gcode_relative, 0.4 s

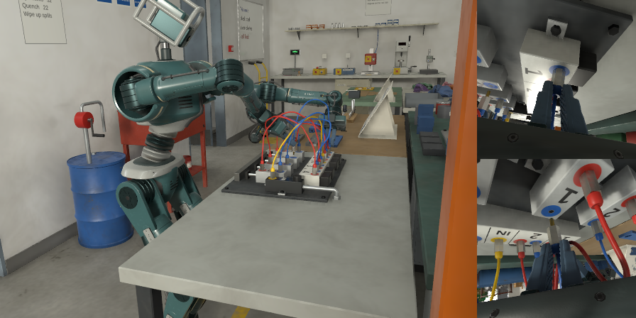R 448 190 114, 51 51 -69, -71 71 -1, 11. L 573 319 88, 1 -62 -79, 100 2 0, 11. Base. Camera 837 -1325 469, -36 90 -26, 93 37 -3

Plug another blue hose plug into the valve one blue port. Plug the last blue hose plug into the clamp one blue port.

T1 G91 G1 X-0.6 Y0.6 Z-1.8 A0.0 B0.0 C0.0 S0.3
T2 G91 G1 X-0.1 Y0.0 Z0.0 A-0.1 B0.0 C0.4 S28.3
